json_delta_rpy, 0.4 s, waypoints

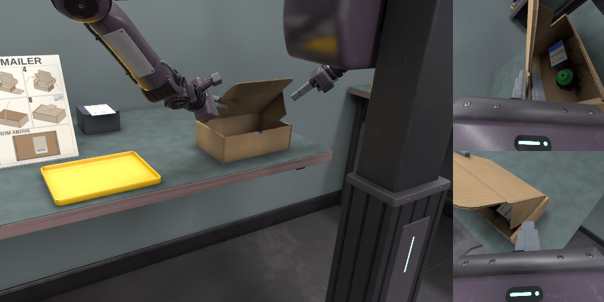R 400 -171 163, 52 50 -69, 71 -70 3, 0. L 434 77 149, 38 -86 -33, -65 1 -76, 7. Base. Camera -514 631 447, 79 -48 -37, -50 -86 4

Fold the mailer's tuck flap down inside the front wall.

{"right": {"position": {"x": 2.4, "y": -7.0, "z": 36.2}, "rotation": {"roll": -1.0, "pitch": -4.6, "yaw": 24.0}}, "left": {"position": {"x": 0.1, "y": 0.5, "z": -0.7}, "rotation": {"roll": -0.5, "pitch": 0.2, "yaw": -0.1}, "grip": 0.00}}
